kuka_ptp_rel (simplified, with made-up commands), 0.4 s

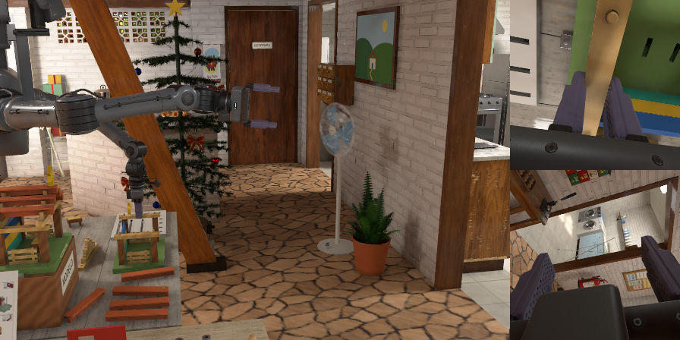R joints 97 63 -92 80 -14 -46 15, 754 -559 1499, 87 -49 -10, 3 -14 99, 94. L joints 74 37 -113 79 -56 -7 -60, 486 266 952, 0 0 -100, -23 -97 0, 23. Torso joints 650. Base. Camera 131 -1899 1692, 37 89 -25, 92 -39 -1

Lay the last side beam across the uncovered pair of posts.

L: PTP_REL {A1 -0.58, A2 -0.36, A3 -0.12, A4 -0.85, A5 0.57, A6 0.03, A7 -0.39}
L: GRIP(0.0)
